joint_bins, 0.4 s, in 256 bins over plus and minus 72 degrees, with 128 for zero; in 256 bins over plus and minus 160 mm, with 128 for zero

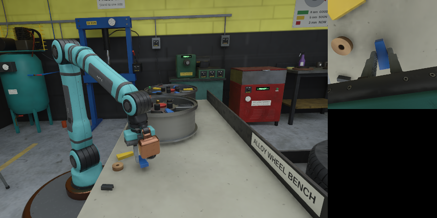R joints 101 -5 120 0 65 25, -36 -502 38, 0 0 -100, 81 -59 0, 24. Base. Camera -564 -931 435, 82 50 -28, 51 -86 -3

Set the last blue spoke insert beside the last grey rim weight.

137 131 123 128 130 189 0 128 128 128
